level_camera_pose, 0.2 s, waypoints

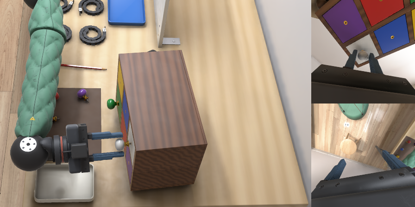R -582 822 759, 0 100 0, 79 0 61, 110. L 19 1057 664, 99 0 17, -12 -67 73, 36. Camera 1222, 8 80 60, 99 -10 0
R355706440500600500579500561110 L505764416599500517488433573036

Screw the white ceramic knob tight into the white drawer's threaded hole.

R354706440500600500579500561110 L505764416599500517489423563026
